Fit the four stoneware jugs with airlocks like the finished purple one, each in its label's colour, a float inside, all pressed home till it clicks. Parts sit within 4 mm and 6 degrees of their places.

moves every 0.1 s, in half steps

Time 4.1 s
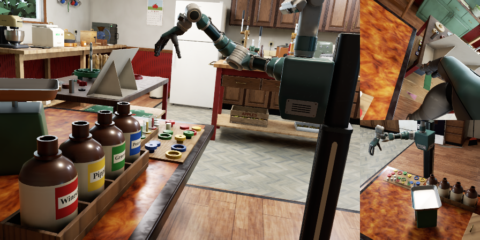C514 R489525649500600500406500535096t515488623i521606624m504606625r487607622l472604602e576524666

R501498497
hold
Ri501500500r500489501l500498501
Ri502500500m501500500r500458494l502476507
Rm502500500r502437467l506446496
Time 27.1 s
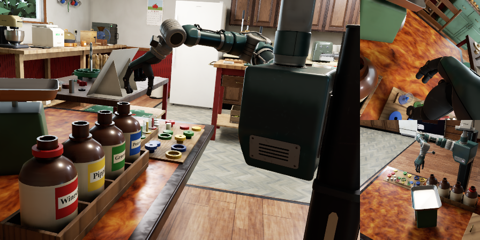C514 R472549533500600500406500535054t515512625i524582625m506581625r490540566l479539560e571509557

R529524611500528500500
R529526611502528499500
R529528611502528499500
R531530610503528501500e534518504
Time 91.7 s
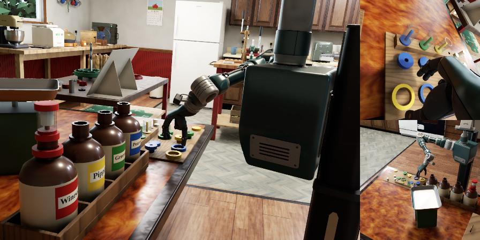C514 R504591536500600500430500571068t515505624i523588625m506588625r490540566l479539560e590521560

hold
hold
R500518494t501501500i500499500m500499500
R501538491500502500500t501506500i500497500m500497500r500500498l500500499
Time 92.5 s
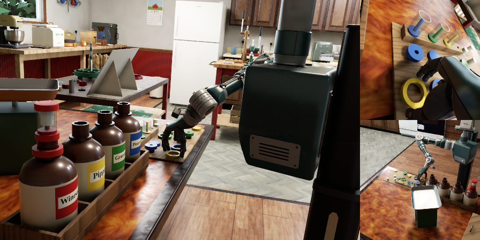C514 R504603534500600500431500572062t515508624i524586625m506586625r490540566l478538560e586525560

R501512497l500501500
R501504497
Ri499500500
Rt500503500i499497500m500497500
Rt500508500i500491500m500492500
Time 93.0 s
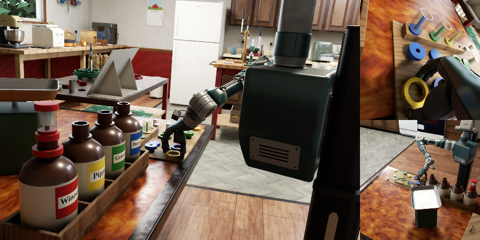C514 R504604534500600500431500572059t515509624i524584625m506584625r490540566l478539560e586527561

Rt500507500i500492500
Ri500498500m500498500r500500499l501500499
Rt500507500i499499500m500499500r500500497l501500497
hold
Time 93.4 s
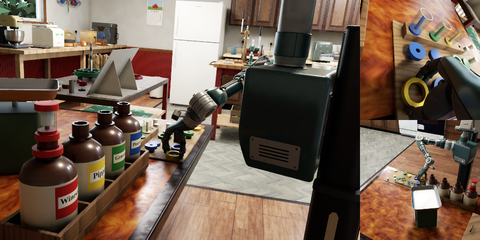C514 R504604534500600500431500572053t515513625i524581625m506580625r490540564l479539558e586527561

Rt500508499i500496499m500497499r500500497l501500497
Ri500495500m500496499r500500497
Rr500500497l500500498
Rr500500497l500500498
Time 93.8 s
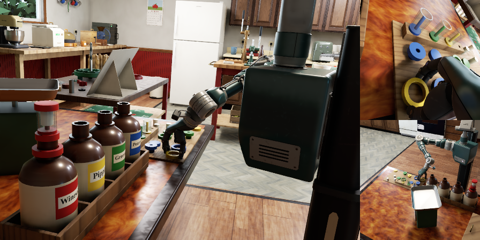C514 R504604534500600500431500572052t515513624i524580626m506580625r490540561l479539555e586527561

R499484498
R499460498t501507500r500501498l500501498
R497428493500496500500
R495404487500490500500
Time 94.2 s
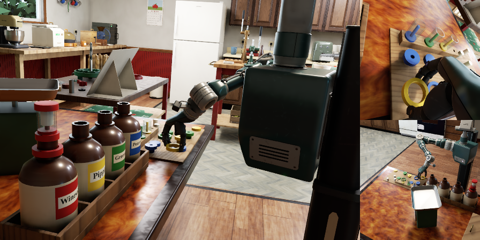C514 R504594534500600500429500571052t515513625i524580626m506580625r490541558l479540553e588525560

R490392478502482499500r499501499l500501499e517458494
R482390469502478499500
R472394455500474500500
R466402445499474498500
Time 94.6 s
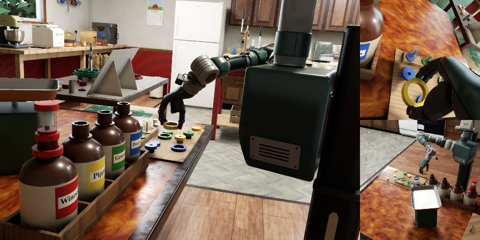C514 R499572527500600500419500559052t515513625i524580626m506580625r490542558l478541552e589516559

R460410436499474498500
R455418427500474500500e444446487
R452428420500474500500e438444483
R450434414500474500500e429446478
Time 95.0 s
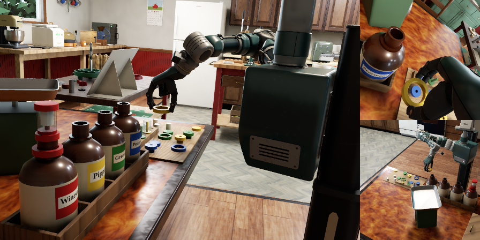C514 R490556512501600501410500543052t515513625i524580626m506580625r490542558l478541552e577505556

R446444409500474500500e424454475
R445450407498474501500e422458470
R445458406498474501500e423462465
R442462404500474500500e420466460
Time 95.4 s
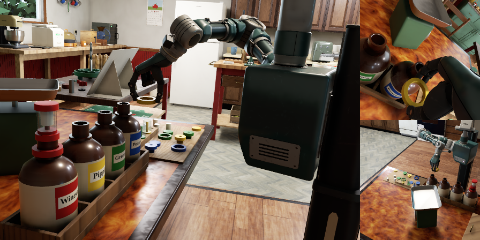C514 R479546493500600500403500526052t515513625i524580626m506580625r490542558l478541552e561496550

R441468401500474500500e416474455
R441472401500474500500e418480452
R441476401498474501500e421484449
R440480399498474501500e422488446
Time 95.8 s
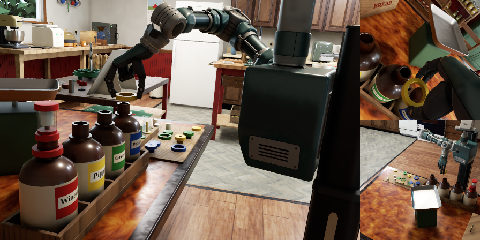C514 R467541473501600500400501508052t515513625i524580626m506580625r490542558l478541552e544490539

R440484399498474501500e422494442
R439486397498474501500e425500439
R440490399501474502500e428504435
R440492399501474502500e431510432
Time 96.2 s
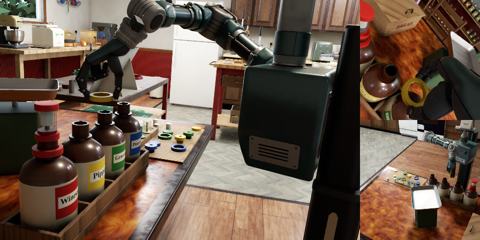C514 R455538453501600501401501489052t515513625i524580626m506580625r490542558l478541552e528490526

R448494409498478501500e439512436
R457498427498484501500e453510445
R473498452
R490500478
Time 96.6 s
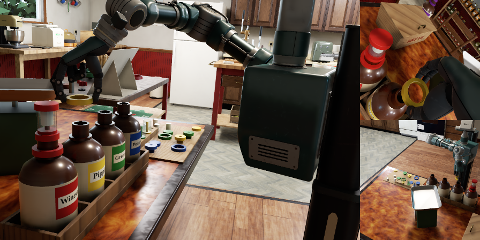C514 R447538440501600500402501480052t515513625i524580626m506580625r490542558l478541552e519491514

R500498494
hold
R502498499500498500500
hold
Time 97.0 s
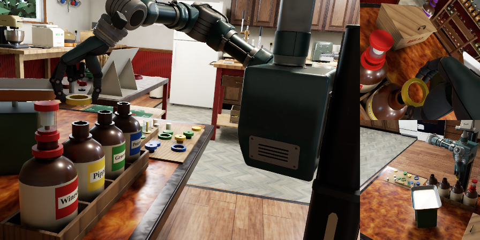C514 R447538440500600500402501479052t515513625i524580626m506580625r490542558l478541552e518491513

hold
hold
hold
R502500499
R502502499
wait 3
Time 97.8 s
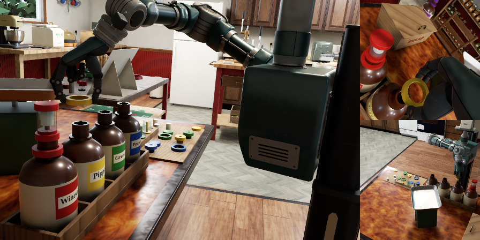C514 R447538440500600500402501479052t515513625i524580626m506580625r490542558l478541552e518491514

R503514497498500501500
R506528498
R506542498496500501500
R506542498496500501500
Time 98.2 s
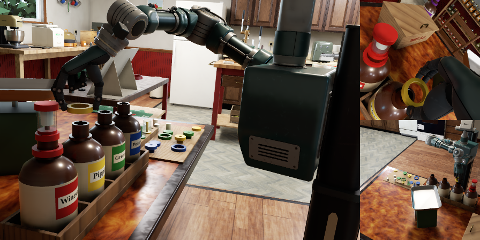C514 R448544440500600498402500479052t515513625i524580626m506580625r490542558l478541552e518494515

R504538499
R503530497
R503526497
R503524497
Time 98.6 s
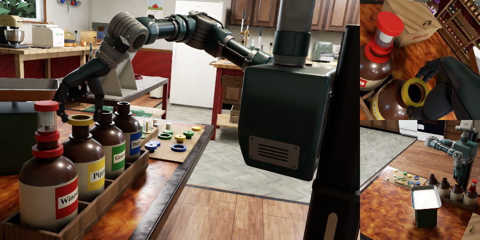C514 R448550440500600498402499479052t515513625i524580626m506580625r490542558l478541552e517497516

R501526497
R499528498e496508501
R501528497
R501524497
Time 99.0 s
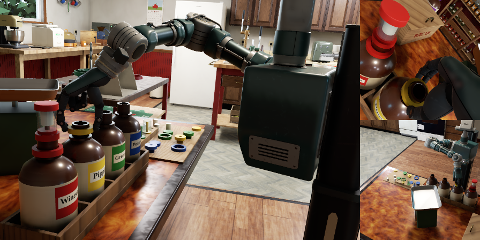C514 R448556440500600498402499479052t515513625i524580626m506580625r490542558l478541552e516499517

R503518497
R502510499t501506500i499497500m500498500r500501500
Rt500502500i500499500m500499500r500501500
Rt500499500i500501500m500501500r500499500
Rt500499500i500501500m500501500r500499500
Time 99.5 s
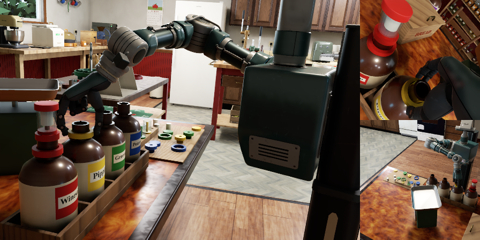C514 R448558440500600498402499479054t515511625i524581626m506581625r490541558l478541552e515500517

Rt500498500i500502500m500502500
Rt500498500i500503500m500503500
Rt500498500
Rr500500503l500498502
Rr500499504l501498503
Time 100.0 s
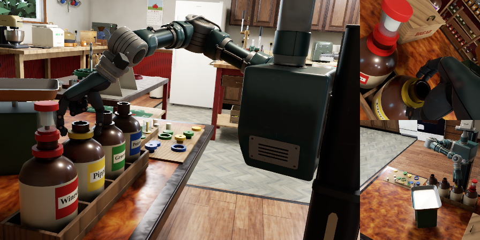C514 R448558440500600498402499479059t515509625i524584626m506584625r490541558l478541553e515500517

Rl501498503
Rr500500502l501500505
Rr500500502l500500504
Rr500500502
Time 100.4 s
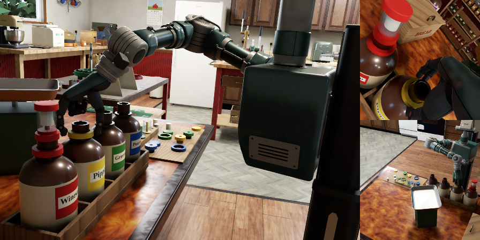C514 R448558440500600498402499479060t515509625i524584626m506584625r490540562l479539558e515500517

Rr500500502l500500502
R501486497r500500503
R501462497t500505500i500498500m500498500r500500501l501500500
R507438512500502500500t500501500i500499500r500500501
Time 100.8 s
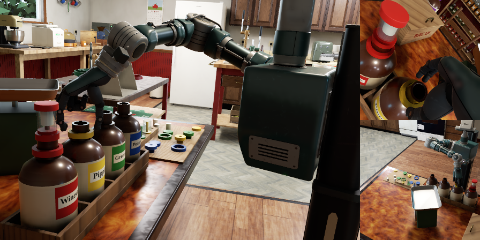C514 R448553440500600498402499479057t515511625i524583626m506583625r490540565l479539560e516499517

R519428538500504500500t500501500
R533436564500510500500t500506500i500497500m500496500r500500499l500500498e552470546
R544452586500518500500t500501500i500499500m500499500r500500501l500500501e565470557
R547468595500526500500t500506499i500497499m500497499r500500499l500500499e570478561
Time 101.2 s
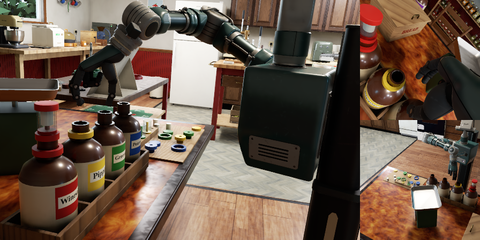C514 R455541454499600497401499488052t515514625i524581626m506580625r490540565l479539559e525493525

R549480601502528499500t500498500i500501500m500502500r500500501l500500501e573488562
R549488601502528499500t500497500i500501500e574496559
R549492601502528499500e575502557
R550496598502526499500e578504552
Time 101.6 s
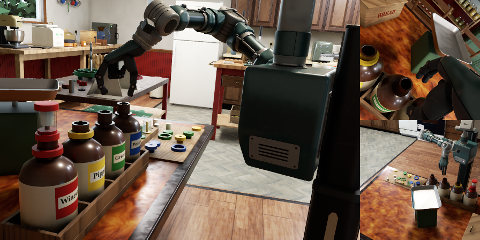C514 R464539475499600498400499508054t515512625i524582625m506582625r490540566l478539560e541491537

R550500598501526497500e579508549
R550504598501528497500e580514547
R549508601502528499500e578520543
R549512599502528499500e580524540
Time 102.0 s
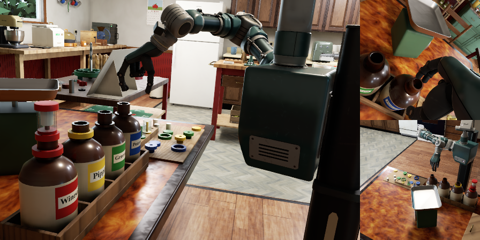C514 R474540496499600498404499527055t515512625i524582625m506582625r490540566l478539560e557494547

R549516599502528499500e580528536
R548520597502526499500e578532530
R548522597502526499500
R548526597502528499500
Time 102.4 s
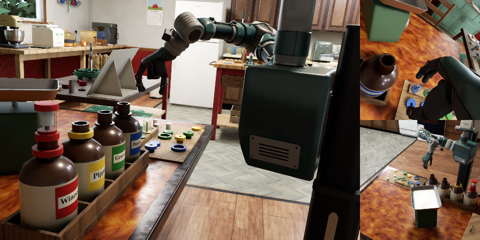C514 R484545517499600498410500545055t515512625i524582625m506582625r490540566l478539560e573500554

R549532595501528497500
R546536594501528497500
R546540592502528499500e568542510
R546546592502528499500e564540505
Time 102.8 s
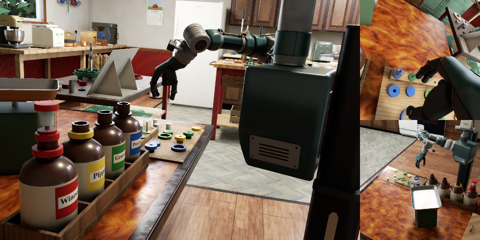C514 R493553537499600498421500561055t515512625i524582625m506582625r490540566l478539560e587509558

R545550590502526499500e561540502
R544556586502526499500
R540560583502528499500
R538566577502528499500
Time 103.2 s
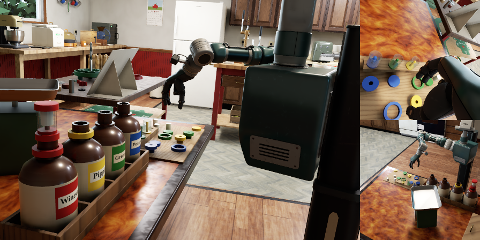C514 R501564555499600499434500575055t515512625i524582625m506582625r490540566l478539560e598517558

R537574574502528499500
R535580568502528499500
R532584563502526499500
R526576550503522501500
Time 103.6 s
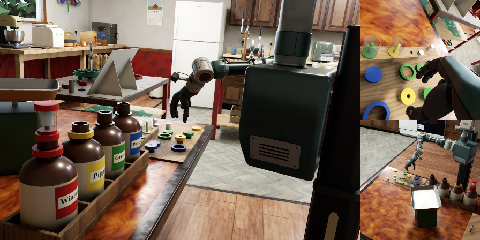C514 R508581569500600499449500586055t515512625i524582625m506582625r490540566l478539560e603524558

R521564537503516501500
R512542521500510500500e502502499
R505520509500504500500
hold
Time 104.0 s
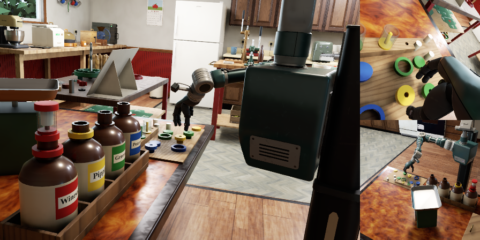C514 R510589574500600500454500589055t515512625i524582625m506582625r490540566l478539560e604525558

hold
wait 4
R499498496
hold
hold
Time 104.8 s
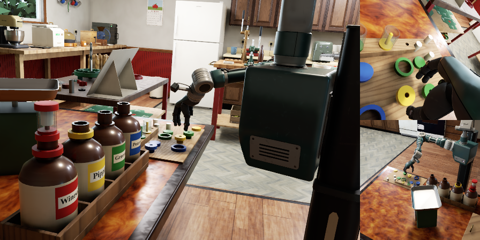C514 R510589573500600500454500589055t515512625i524582625m506582625r490540566l478539560e604525558

hold
R501516497t500502500i500497500m500497500
R501534497t500504500i500498500m500498500
R501546497t500502500i500498500
R501544497t500503500i500498500m500498500
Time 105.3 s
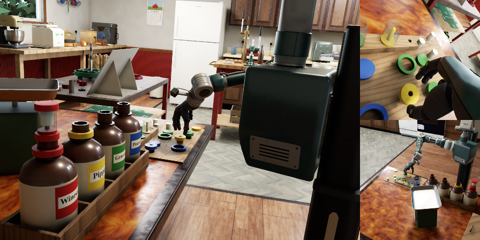C514 R510594573500600500454500589050t515514625i524580625m506580625r490540566l478539560e603526558

R500536496t499500500i500499500m500499500
R500524496t500499500
R499512498t500499500
hold
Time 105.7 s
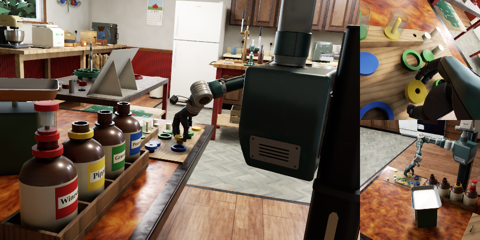C514 R510600573500600500454500589049t515514625i524579625m506579625r490540566l478539560e601527559

hold
Rt500503500i500497500m500497500
Rt500508500i500491500m500492500
Rt500501500i500498500m500498500
Rt500506499i500498499m500498499r500500499l501500499
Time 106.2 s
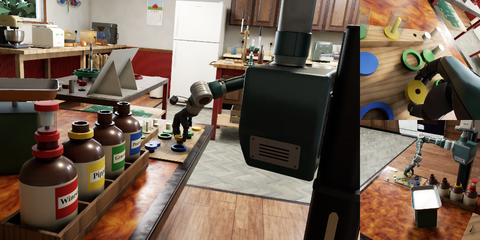C514 R510600573500600500454500589041t515518625i524574626m506574625r490540566l478539560e601527559

Rt501508499i499498499m500498499r500500497l501500497
Ri499496500
Rt500506499m500497500r500500497l501500497
Rt500506499i500495499m500496499r500500497
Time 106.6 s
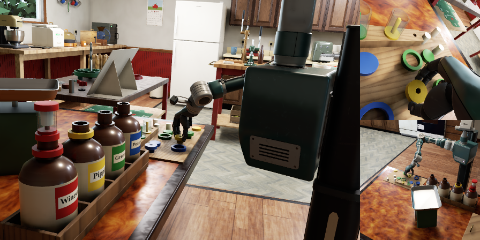C514 R510600573500600500454500589039t515520624i523574626m506574625r490540563l479539556e601527559

Ri500495499r500500497l500500498
Rr500500497l500500498
R500484494
R498460490t500507499m500497500r500501498l500501498
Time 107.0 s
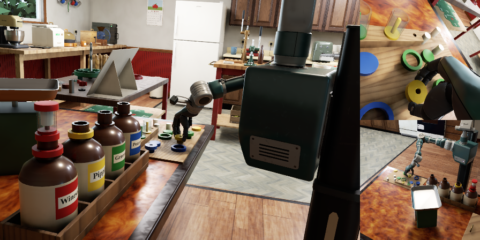C514 R510600573500600500454500589039t515519624i524574625m506574625r490540559l479539554e601527559

R493440471502496499500
R486430441502488499500
R479430416500480500500t501507499r499501499l500501499
R474434405500476500500e484474502
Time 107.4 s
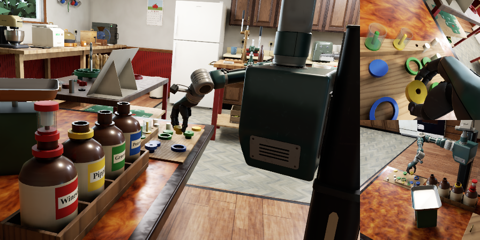C514 R507587563499600500448499585039t515519624i524574625m506574625r490541558l478540552e601525558

R474440403499472498500
R472444399499470498500
R471448397500470500500
R469450396500472500500
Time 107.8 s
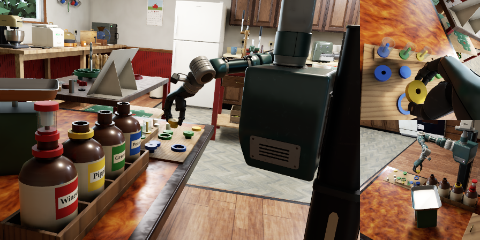C514 R502575543500600501432500573039t515519624i524574625m506574625r490541557l478541552e594519559

R467452397500472500500e447460501
R467454397498472501500e440452493
R467456397498472501500e436454490
R464456396500472500500
